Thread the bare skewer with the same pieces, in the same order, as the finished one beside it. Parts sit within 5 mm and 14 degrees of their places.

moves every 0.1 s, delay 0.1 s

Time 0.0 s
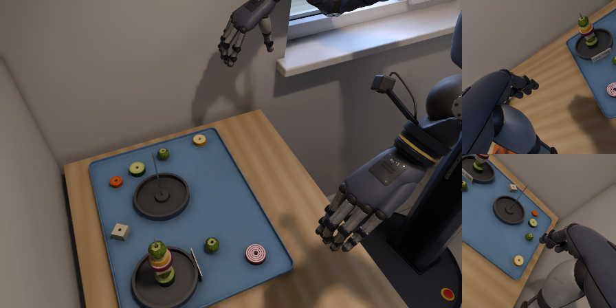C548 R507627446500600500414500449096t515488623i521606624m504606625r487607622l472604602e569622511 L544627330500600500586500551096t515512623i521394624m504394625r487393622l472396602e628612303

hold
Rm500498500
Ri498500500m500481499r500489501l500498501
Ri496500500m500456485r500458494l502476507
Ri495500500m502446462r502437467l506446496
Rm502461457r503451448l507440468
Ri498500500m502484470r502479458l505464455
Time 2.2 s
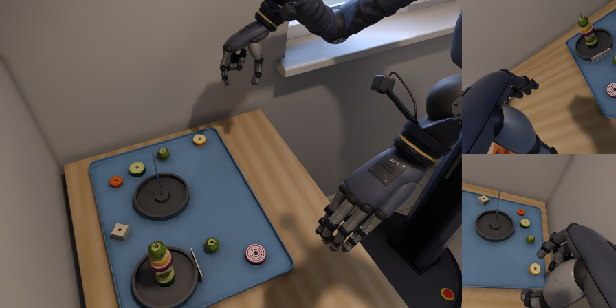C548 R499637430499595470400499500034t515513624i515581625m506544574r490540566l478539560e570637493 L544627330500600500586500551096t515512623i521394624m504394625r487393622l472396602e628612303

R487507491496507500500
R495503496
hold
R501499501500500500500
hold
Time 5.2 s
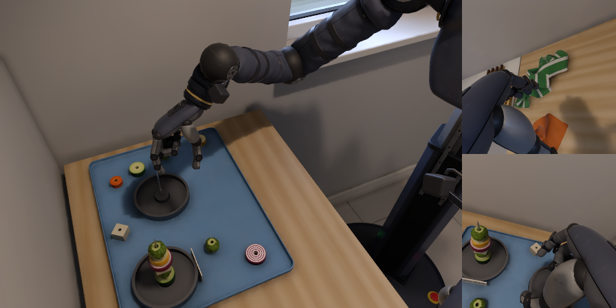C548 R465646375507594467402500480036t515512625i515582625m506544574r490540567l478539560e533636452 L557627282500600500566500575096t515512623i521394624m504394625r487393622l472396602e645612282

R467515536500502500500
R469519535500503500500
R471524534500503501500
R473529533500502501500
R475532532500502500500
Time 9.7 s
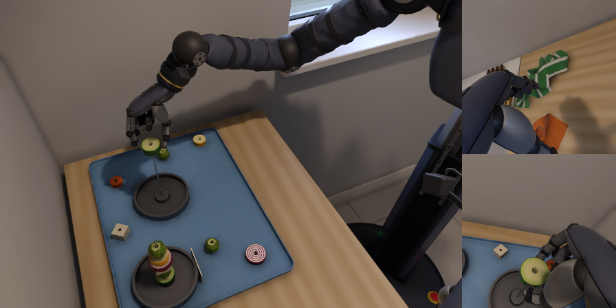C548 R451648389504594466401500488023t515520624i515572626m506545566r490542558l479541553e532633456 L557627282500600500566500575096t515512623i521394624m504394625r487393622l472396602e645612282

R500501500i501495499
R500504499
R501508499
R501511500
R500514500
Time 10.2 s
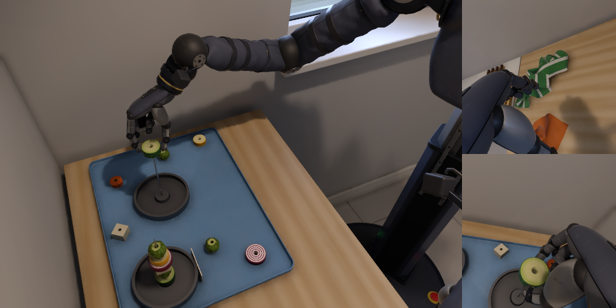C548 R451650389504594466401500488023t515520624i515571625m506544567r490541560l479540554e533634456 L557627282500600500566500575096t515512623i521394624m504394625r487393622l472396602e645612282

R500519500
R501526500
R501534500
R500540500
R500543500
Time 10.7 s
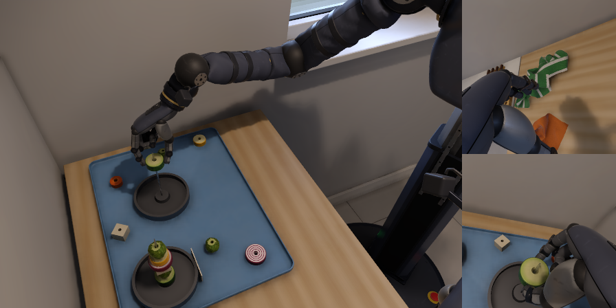C548 R451665389504594466401500488023t515520624i515571625m506544567r490541560l479540554e538638455 L557627282500600500566500575096t515512623i521394624m504394625r487393622l472396602e645612282

R500543500
R500540500
R500535500
R501526500
R501517500
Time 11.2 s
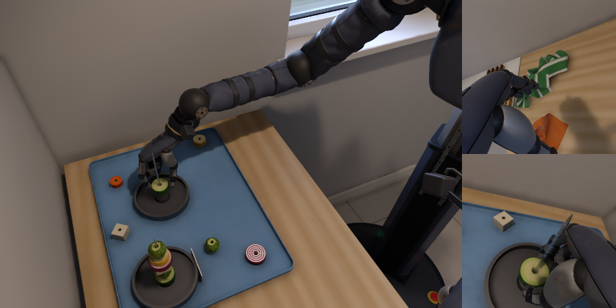C548 R451686389504594466401500488023t515520624i515571625m506544567r490541560l479540554e542642452 L557627282500600500566500575096t515512623i521394624m504394625r487393622l472396602e645612282

R500508500
hold
hold
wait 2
R500500500t501503500i500497500m500500501
R500501500t500501500i500499500
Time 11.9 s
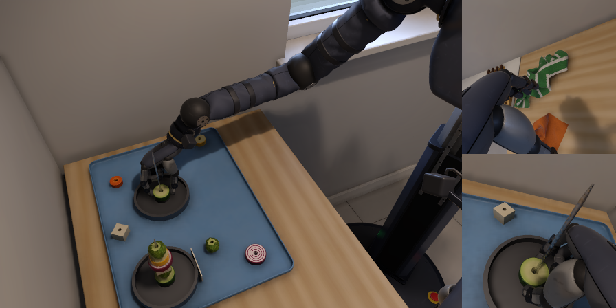C548 R451690389504594466401500488023t515520624i515571625m506544567r490541560l479540554e542643451 L557627282500600500566500575096t515512623i521394624m504394625r487393622l472396602e645612282

Rt500499500i500501500m500500499
R500499502t500498500i500502500m500500499
R500495507t500497500i500503500
R499490515t500500499i500499500
R497485526500501500500t500499500i500503500m500500502r500500502l500500501
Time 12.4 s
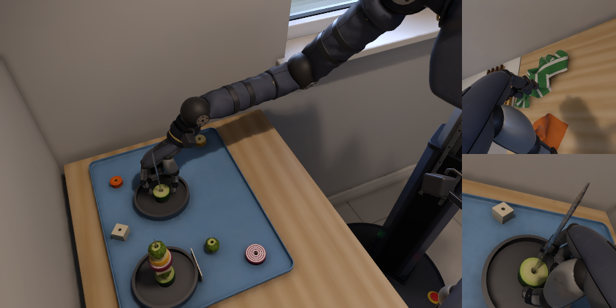C548 R451688391504594466401500488027t515517625i515574626m506544567r490541560l479540554e542642454 L557627282500600500566500575096t515512623i521394624m504394625r487393622l472396602e645612282

R497482537500502500500m500500505l500500502
R496484544500503500500m500500506r500500503
R496490548500505500500l500500502
R495497549500505500500m500500503r500500502
R495503546500505500500r500500502l500500502
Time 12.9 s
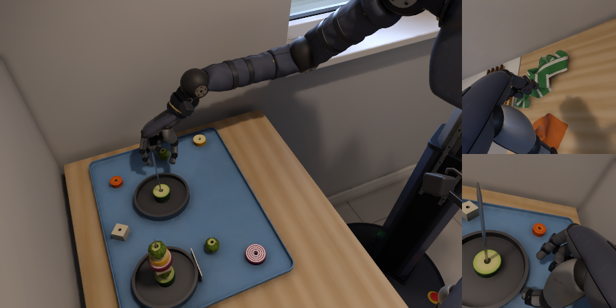C548 R449681413502594466400500494029t515516625i515577626m506544573r490541563l478540557e545637467 L557627282500600500566500575096t515512623i521394624m504394625r487393622l472396602e645612282

R496508537
R498509525500502500500r500499501
R499506513r500499501l500499501
hold
hold
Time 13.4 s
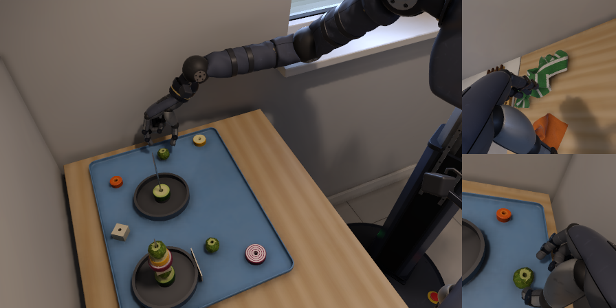C548 R447684428500594466400500499029t515516625i515577626m506543574r490540566l478540559e547635471 L557627282500600500566500575096t515512623i521394624m504394625r487393622l472396602e645612282

Rl501500500
hold
hold
R500504496
R500509493t500505500i500495500
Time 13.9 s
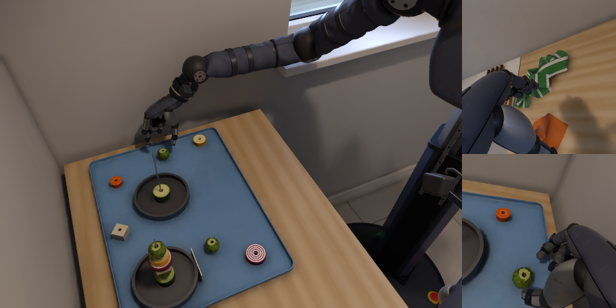C548 R447685427500594466400500499029t515516625i515577626m506543574r490540566l479539559e547635471 L557627282500600500566500575096t515512623i521394624m504394625r487393622l472396602e645612282

R500514494
R500516496t500505500i500494500
R501514497t500505500i500494500
R501510499t500505500i500494500
R500505500t500505500i500494500
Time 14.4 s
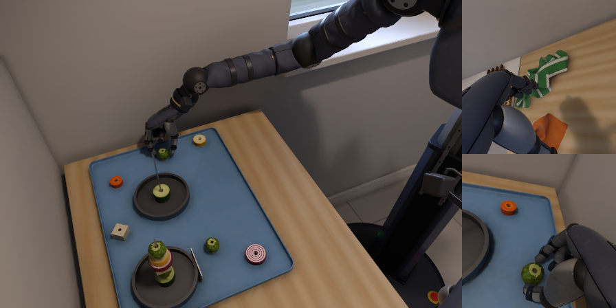C548 R447692425500594466400500499017t515524625i515568626m506543574r490540566l479539559e547637467 L557627282500600500566500575096t515512623i521394624m504394625r487393622l472396602e645612282

R500501500t500505500i500494500
Rt500504499i500495499
Rt500507498i501492498m500500497r500500497l500500498
R500499500
R500492500t500510498i501491498m500500497r500500497l500500497
R500483498m500500497r500500497
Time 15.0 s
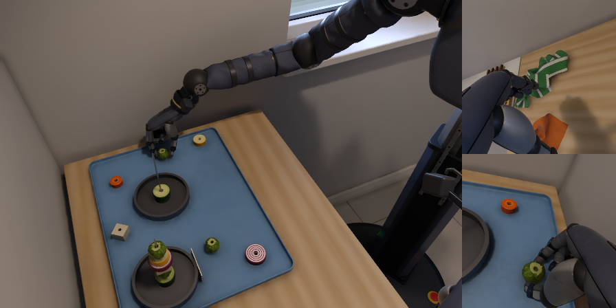C548 R447692425500594466400500499014t515526624i515565626m506544572r490540563l479539557e547637468 L557627282500600500566500575096t515512623i521394624m504394625r487393622l472396602e645612282

R501471492m500500497r500500497l501501498
R502462486m500500497r500500497l501501498
R503456481
R503455477t501508498m500500497r500501498l500500498
R503455475e486491501
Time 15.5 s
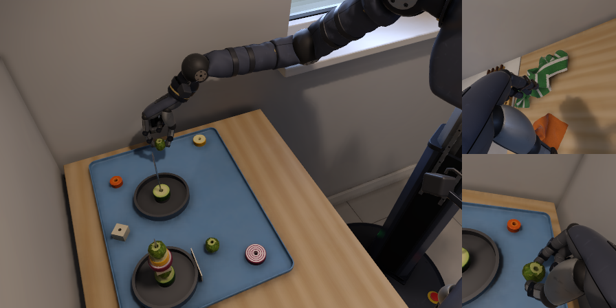C548 R448673418500594466400500499012t515527624i515564626m506544567r490540559l479540554e544635469 L557627282500600500566500575096t515512623i521394624m504394625r487393622l472396602e645612282

R503457474
R503458470m500501499r499501499l500501499
R504462467
R505469463
R504477461
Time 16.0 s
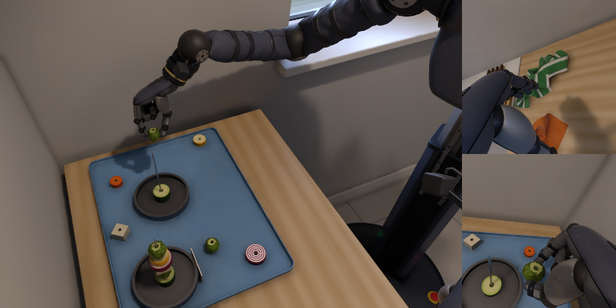C548 R450651402500594466400500499012t515528624i515564626m506545565r490542558l478541552e535631465 L557627282500600500566500575096t515512623i521394624m504394625r487393622l472396602e645612282

R503488467
R503497477
R502500489
hold
hold
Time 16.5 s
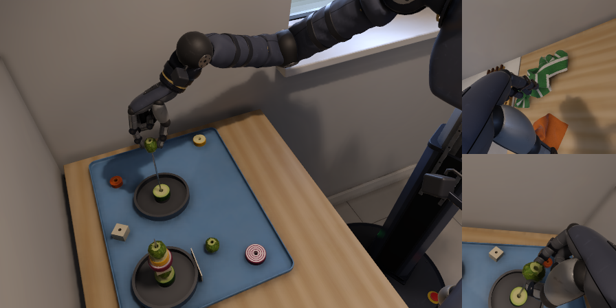C548 R451647389500594466400500499012t515528624i515564626m506545565r490542558l478541552e530631459 L557627282500600500566500575096t515512623i521394624m504394625r487393622l472396602e645612282

hold
R501505499
R501510499
R501514500
R500516500
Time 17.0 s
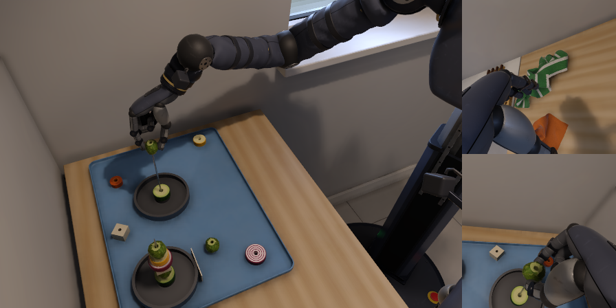C548 R452649389500594466400500499012t515528624i515564626m506545565r490542558l478541552e532632459 L557627282500600500566500575096t515512623i521394624m504394625r487393622l472396602e645612282

R500523500
R501532500
R501541500
R501546500
R501545500
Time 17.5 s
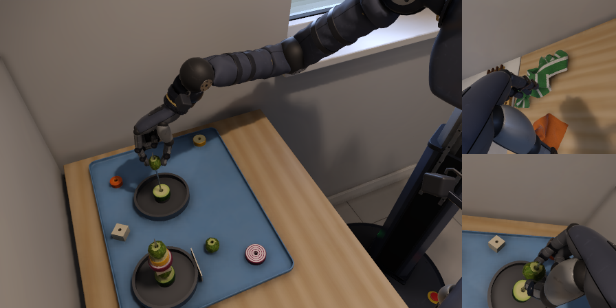C548 R452666389500594466400500499012t515528624i515564626m506545565r490542558l478541552e538637457 L557627282500600500566500575096t515512623i521394624m504394625r487393622l472396602e645612282

R501541500
R501531500
R501521500
R501510500
hold
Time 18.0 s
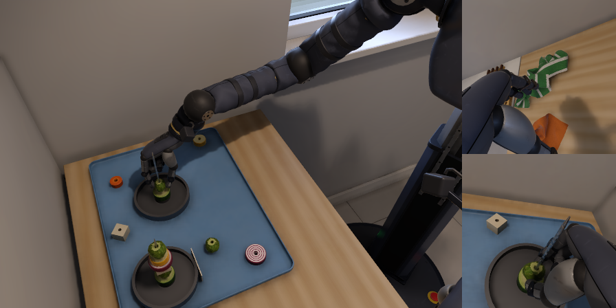C548 R452684389500594466400500499012t515528624i515564626m506545565r490542558l478541552e541641455 L557627282500600500566500575096t515512623i521394624m504394625r487393622l472396602e645612282

hold
R500501499t500504499i501494498
Rt500501500i500498500
R501500500t500499500i500501500
R501498502t500498500i500502500
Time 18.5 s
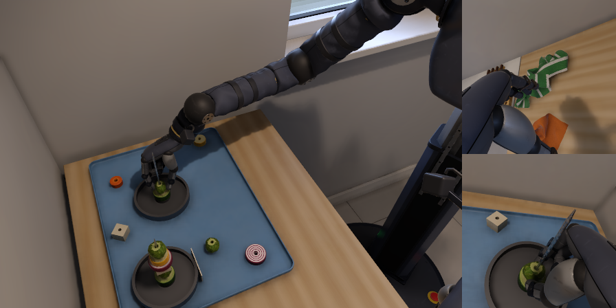C548 R452684389500594466400500499013t515527624i515565626m506545565r490542558l478541552e541641454 L557627282500600500566500575096t515512623i521394624m504394625r487393622l472396602e645612282

R500494508t500497500i500503500
R499490513t500496500i500503500
R494487516t500491500i500510499m500498503r500500503l500498502
R487485515t500493500i500508499m500499507r500500504l500498503
R475481509500502500500i500505500m500499507r500499503l500499502
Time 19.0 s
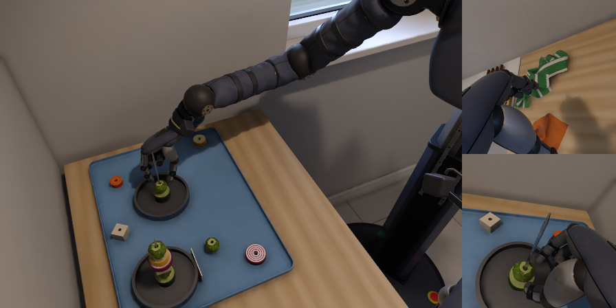C548 R450680395500594466400500499023t515520624i515574625m507543567r490541559l478540554e540638459 L557627282500600500566500575096t515512623i521394624m504394625r487393622l472396602e645612282

R464477500501505500500m500500505r500500502l500500502
R463481485501507499500m500500503r500500502
R468487470501508500500r500500502l501500502
R479498457502508500500r500500502
R489507450502509500500r500500502l501500502
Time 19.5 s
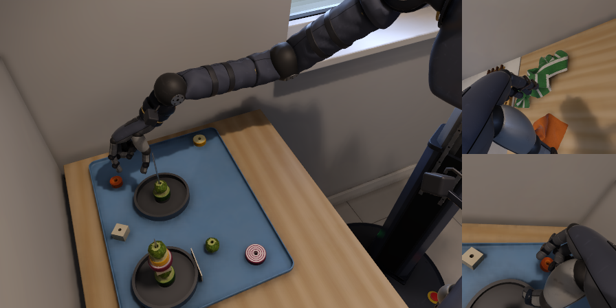C548 R433671387497594467400500510027t515517624i515576626m506543574r490541563l478540557e526634441 L556627282500600500566500575096t515512623i521394624m504394625r487393622l472396602e645612282

R496518450501508501500r500500502
R500526456501507501500l500500502
R501528469r500499501
R500523481501502500500r500499501
R500513492
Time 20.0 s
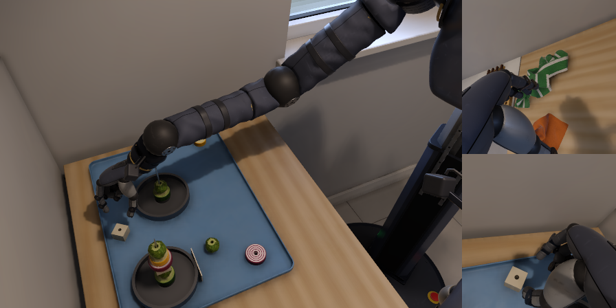C548 R431682365494595470402500521027t515517624i515576626m506543574r490541566l478539559e525634420 L557627282500600500566500575096t515512623i521394624m504394625r487393622l472396602e645612282

hold
R500500500
hold
hold
R500505498
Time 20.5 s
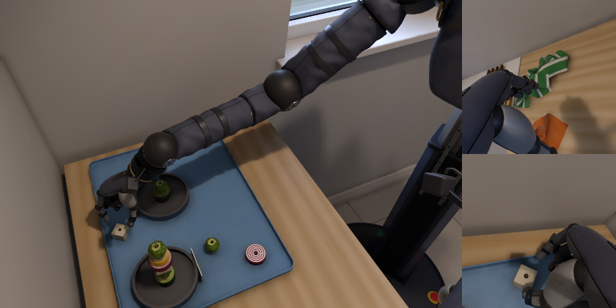C548 R431684364494595470402500522027t515517624i515576626m506543574r490540566l478539559e525634419 L557627282500600500566500575096t515512623i521394624m504394625r487393622l472396602e645612282

R499511497500501500500t500504501i500495500
R499515496i500494500
R499516497t500505500i500494500
R499514499t500506500i500494500
R500510500t500506500i500494500
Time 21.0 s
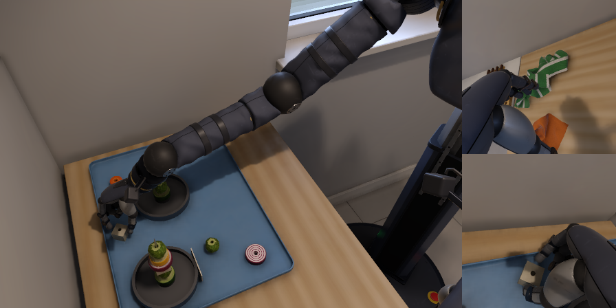C548 R430691362493595470403500522020t515522625i515570626m507543574r490540566l478539559e525633415 L557627282500600500566500575096t515512623i521394624m504394625r487393622l472396602e645612282

Rt500505500i500494500
Rt500502499i500497499
Rt501506498i501493498m500500499r500500499l501500499
R500501500t501508498i501492498m500500497r500500497l501500497
hold
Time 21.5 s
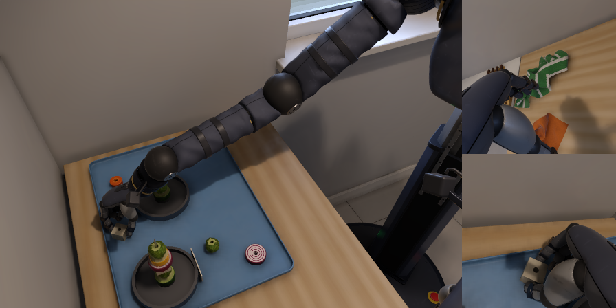C548 R430693362493595470403500522014t515525624i515566625m507543573r490540565l479539559e525633414 L557627282500600500566500575096t515512623i521394624m504394625r487393622l472396602e645612282

R500499500m500500497r500500497l500500497
R500492500m500500497r500500497
R501482502m500500497l500500498
R504468507499496500500m500500497r500500497l501501498e500503524
R509458512499490500500
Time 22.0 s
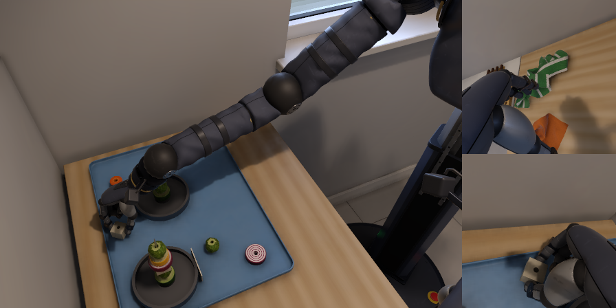C548 R431688363494595470402500522014t515526624i515566626m507543568r490540561l479540555e525634419 L556627282500600500566500575096t515512623i521394624m504394625r487393622l472396602e645612282

R512455515500486500500t500508498m500500497r500501498l500501498
R512456516500483500500
R512458517500481500500
R513460517500481500500t500507499m500501499r500501499
R515462519500481500500
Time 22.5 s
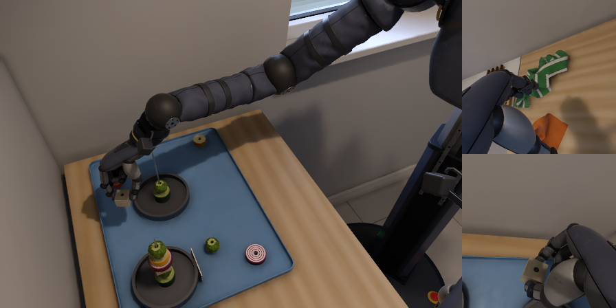C548 R437664371502595469400499493014t515526624i515566626m507543565r490541558l478541553e523631439 L557627282500600500566500575096t515512623i521394624m504394625r487393622l472396602e645612282

R517463522500481499500
R521467527499482499500
R523474531499484500500
R521485527500490500500
R515494519500495499500
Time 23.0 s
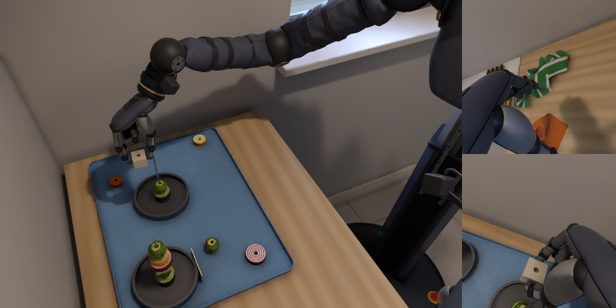C548 R448648385511595471407499463014t515526624i515566626m507544564r490542558l478541552e525626458 L557627282500600500566500575096t515512623i521394624m504394625r487393622l472396602e645612282

R508499510
hold
hold
hold
R501505501
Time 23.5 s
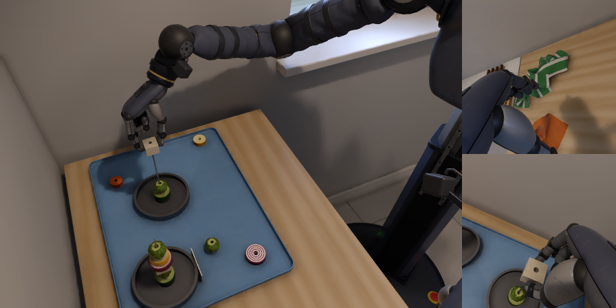C548 R451647389512595472408500460014t515526624i515566626m507544564r490542558l478541552e527626461 L557627282500600500566500575096t515512623i521394624m504394625r487393622l472396602e645612282

R501510501
R501514500
R500517499
R500527500
R500537500
